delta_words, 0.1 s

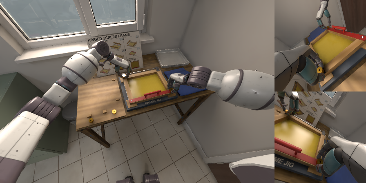R 241 561 435, -1 100 -1, -16 1 99, 18, tips 21 39 153, 34 78 154, 8 77 154. L -105 565 573, 0 100 1, -99 1 -14, 18, tips 22 -38 152, 34 -76 154, 9 -78 154. Base. Head -8 54. Camera 641, 0 80 59, 100 0 0

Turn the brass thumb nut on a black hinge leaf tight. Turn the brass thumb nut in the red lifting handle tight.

R left 1 down 1 near 1 cw 25 close 2t500501500i500500501m500500501 L right 1 up 1 away 2 tipnear 1 cw 25 close 14t501500500i500499500m500500501 B500500500 E500500
